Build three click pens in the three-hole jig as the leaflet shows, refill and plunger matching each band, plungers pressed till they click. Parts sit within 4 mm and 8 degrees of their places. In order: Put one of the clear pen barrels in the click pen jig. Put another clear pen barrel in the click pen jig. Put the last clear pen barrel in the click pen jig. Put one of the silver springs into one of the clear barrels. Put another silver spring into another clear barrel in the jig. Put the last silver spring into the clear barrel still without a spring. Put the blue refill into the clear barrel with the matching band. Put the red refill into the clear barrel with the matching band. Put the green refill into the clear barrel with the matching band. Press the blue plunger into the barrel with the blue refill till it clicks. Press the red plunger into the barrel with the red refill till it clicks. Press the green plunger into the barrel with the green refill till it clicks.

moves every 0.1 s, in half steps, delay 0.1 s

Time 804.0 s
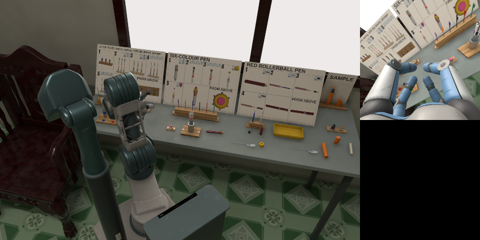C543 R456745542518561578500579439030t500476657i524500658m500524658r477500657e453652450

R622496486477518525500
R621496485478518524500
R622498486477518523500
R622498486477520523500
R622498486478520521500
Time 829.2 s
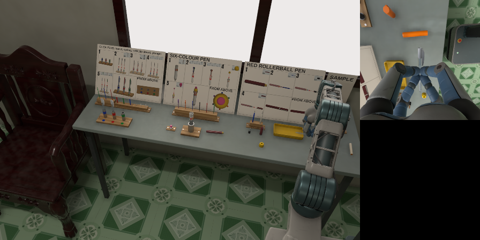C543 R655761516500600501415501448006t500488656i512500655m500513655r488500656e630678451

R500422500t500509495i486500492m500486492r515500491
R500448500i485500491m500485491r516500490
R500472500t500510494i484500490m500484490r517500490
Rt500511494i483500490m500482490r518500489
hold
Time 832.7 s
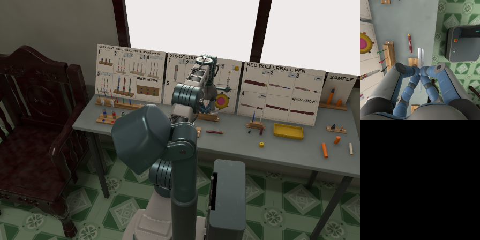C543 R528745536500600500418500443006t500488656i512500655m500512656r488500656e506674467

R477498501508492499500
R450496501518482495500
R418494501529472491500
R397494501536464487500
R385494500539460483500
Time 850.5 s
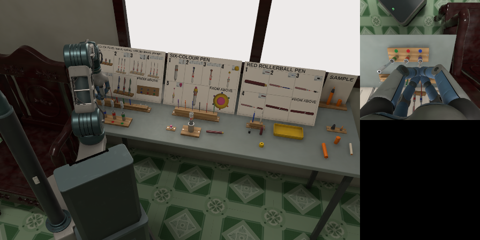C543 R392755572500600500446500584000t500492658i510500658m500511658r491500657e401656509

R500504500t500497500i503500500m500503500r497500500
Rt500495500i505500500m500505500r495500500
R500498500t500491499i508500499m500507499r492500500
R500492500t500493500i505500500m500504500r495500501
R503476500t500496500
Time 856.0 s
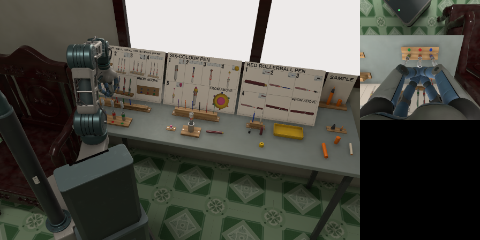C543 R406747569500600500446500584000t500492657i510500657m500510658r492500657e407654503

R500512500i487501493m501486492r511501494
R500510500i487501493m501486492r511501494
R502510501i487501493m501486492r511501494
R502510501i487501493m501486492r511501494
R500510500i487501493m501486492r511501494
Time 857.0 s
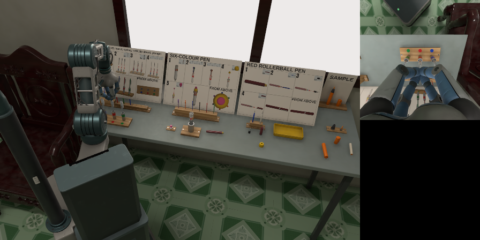C543 R406753569500600500446500584000t500491657i510500657m500510658r491500657e407655505

R500508500i487501493m501486492r511501494
Ri487501493m501486492r511502494
Ri487502493m501486492r511502494
Ri487502493m501486492r511502494
Ri487502493m501486492r511502494
Rt500504498i490501495m501489494r508501496
R500502500t500502499i497500498m500496498r503500498
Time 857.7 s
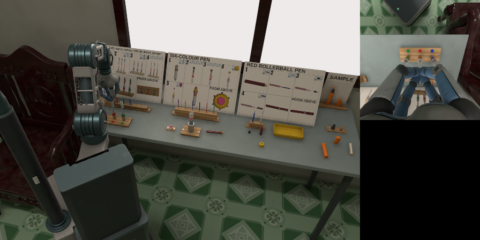C543 R406755569500600500446500584000t500491657i510500657m500510658r491500657e407655506

Rt500499500i501500500m500501500r499500500
R500504500t500497500i503500500m500503500r497500500
Rt500495500i505500500m500505500r495500500
R500498500t500492500i507500500m500507500r492500500
R501490498t500494500i505500500m500505500r494500500
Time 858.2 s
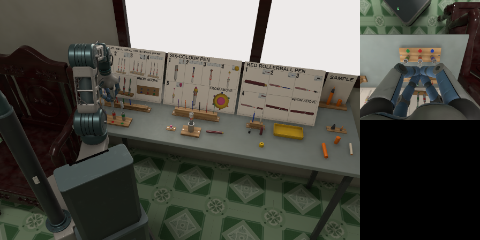C543 R406755569500600500446500584007t500487657i513500658m500513658r488500658e407655506

R504474501t500497500
R514464508r499500500
R546476525
R579496541
R593512549
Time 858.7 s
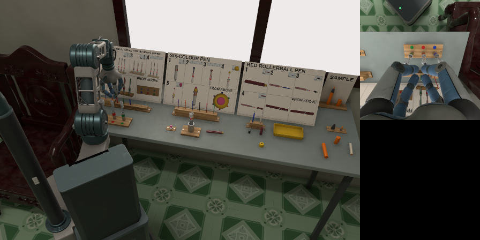C543 R412750573500600500446500584016t500483657i517500658m500517658r483500658e409655506

R593520549
R590528546
R588536545
R580550542
R569566537
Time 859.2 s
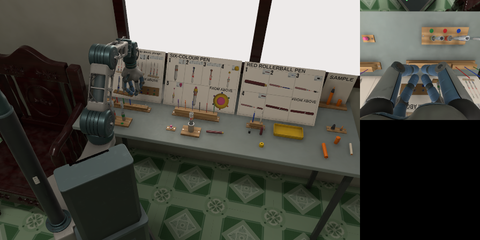C543 R435756584500600499446501584016t500483657i517500658m500517658r483500658e422663519

R552580527
R533588519
R516580509
R505566503t500505500i495500500m500494500r505500500
R500546500
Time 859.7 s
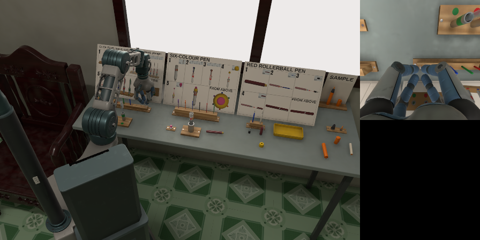C543 R448778591500600499446501584016t500483657i517500658m500517658r483500658e431676531

R498528499i495500500r505500500
R497512500t500505500i495500500m500494500r506500500
Rt500505500i494500500m500494500r506500500
Rt500505500m500493499r506500499
Rt500502499i497500498m500496498r502500498
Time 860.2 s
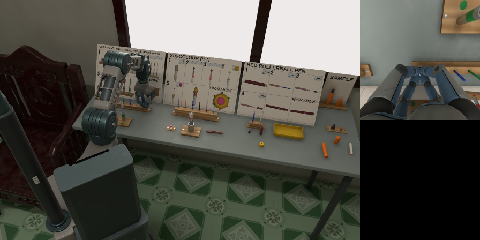C543 R448783591500600500446500584002t500490658i511500659m500511659r490500658e432679533

Rt500504497i494500496m500492495r507500496
Rt500506496i491500494m500489493r510500494
hold
hold
R501488498i492500496
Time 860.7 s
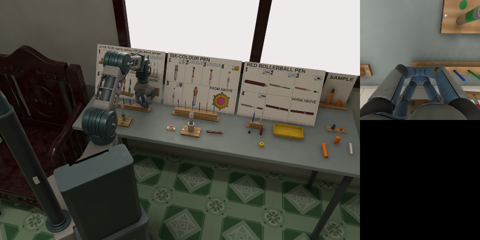C543 R447783591500600500446500584000t500491657i510500657m500509658r491500657e432679533

R501474498
R501450498
R500428500
R497412498
R490406493t500507497i490500495m500489494r510500495
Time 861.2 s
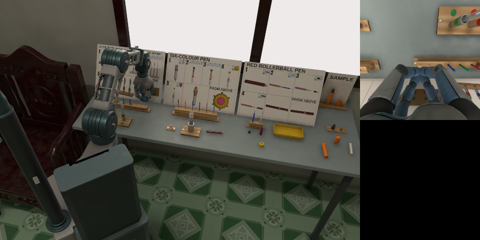C543 R448771591500600500446500584000t500491657i510500657m500509658r491500657e431674529

R480408483t500507496i489500494m500488493r511500494
R468416473t500508496i488500494m500487493r512500494
R453434459
R441452448
R431472442
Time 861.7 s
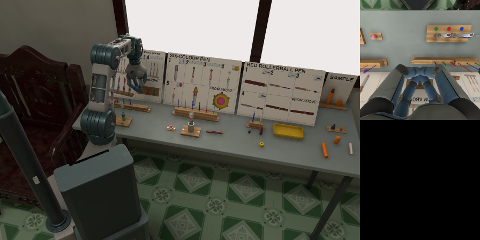C543 R439749583500600500446500584000t500491657i510500658m500509658r492500657e425662518

R429486438e467466443
R432498440
R440502446
R453502462
R470502476t500506496i490500494m500489494r509500494
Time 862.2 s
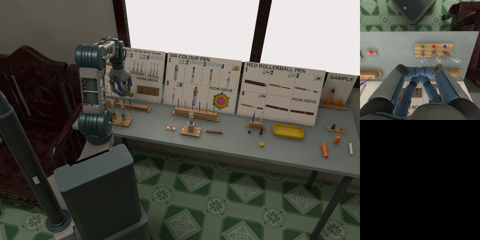C543 R422747568500600500446500584000t500491657i510500658m500509658r492500657e415654503

R488502489t500505497i491500495m500490495r508500495
Rm500491495
Ri492500496r508500496
hold
hold
R500504500
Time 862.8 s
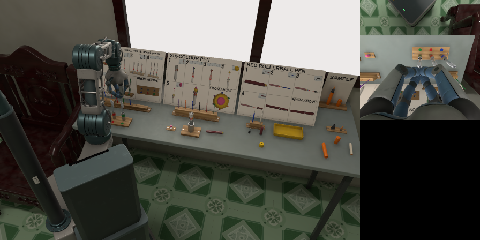C543 R419747566500600500446500584000t500491657i510500658m500509658r491500657e414653500

R500508500
R500512500
R500512500
R500510500
R500510500
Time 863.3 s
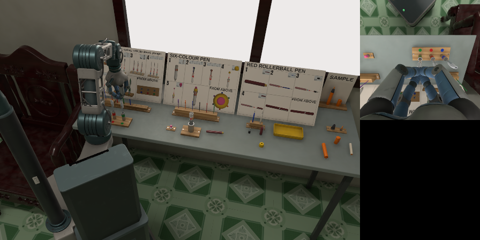C543 R419749566500600500446500584000t500491657i510500658m500509658r491500657e414653501

R500510500
R500510500
R500512500
R500512500
R500510500
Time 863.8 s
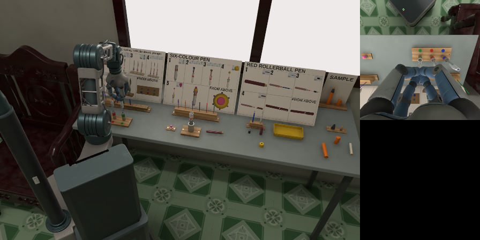C543 R419752566500600500446500584000t500491657i510500658m500509658r491500657e414654502

R500510500
R500510500
R500508500
R500504500
hold
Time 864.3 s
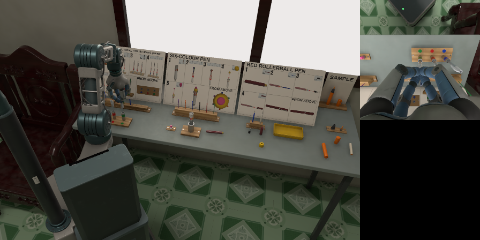C543 R419755566500600500446500584000t500491657i510500658m500509658r491500657e414654504

hold
R500500500t500502499i496500498m500495498r504500498
R500502500t500499500i501500500m500500499r501500500
R500504500t500498500i502500500m500502500r498500500
Rt500496500i504500500m500504500r496500500
R500498500t500494500i506500500m500508500r492500500
R500490500m500506499
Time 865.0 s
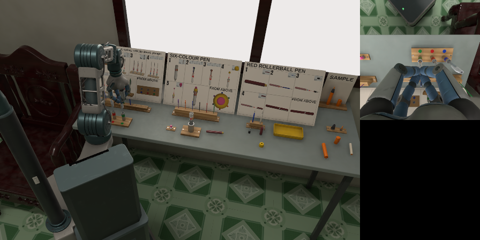C543 R419755566500600500446500584006t500488657i513500658m500512658r488500658e414654504

R499476502i503500500r495500500
R491464509m500501500r498500500
R471468534
R450482560
R441496573
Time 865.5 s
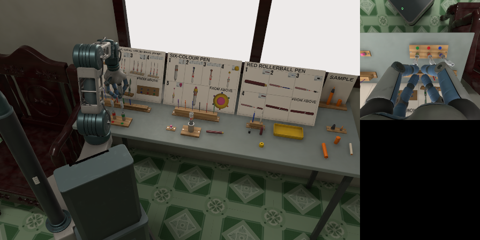C543 R415749571500600500446500584015t500483657i517500658m500517658r483500658e413654504

R438504574
R439508572
R441512573
R441518573
R443524570
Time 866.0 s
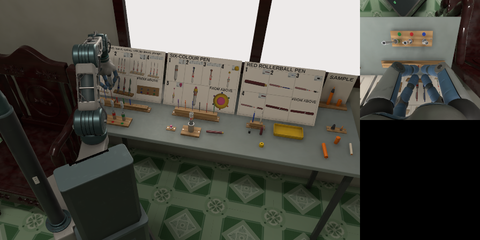C543 R399750591500600499446501584015t500483657i517500658m500517658r483500658e405663521

R446538562
R456550552
R474556533
R492554511t500504501i494500500m500494500r505500500
R502540501
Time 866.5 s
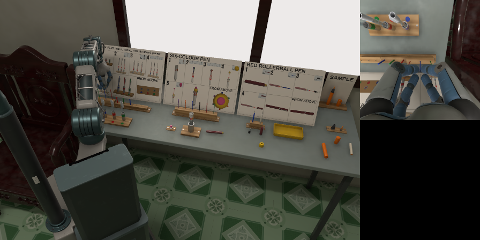C543 R387762604500600499446501584015t500483657i517500658m500517658r483500658e397679535

R502524501t500505500i494500500m500494500r505500500
R502512501t500506500i494500500m500494500r506500500
Rt500506499i494500499m500494499r506500499
Rt500507499i494500499m500493499r506500499
Rt500504498i494500497m500494497r505500498
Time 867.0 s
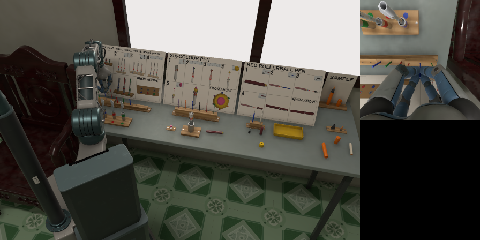C543 R388767604500600500446500584004t500489659i511500659m500511659r488500659e397681536

Rt500509496i488500494m500488494r511500495
Rt500513493i480500489m500481489r518500490
Rt500515491i479500487m500478487r521500487
Rt500513492i480500488r520500488
R500498500i481500489
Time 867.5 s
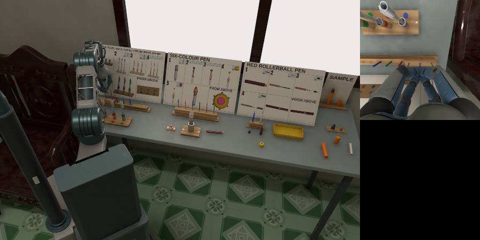C543 R388767604500600500446500584000t500492657i507500658m500509658r491500658e397681536

R500486500t500512493m500480488
R500470500
R498446499
R500424497
R501406496
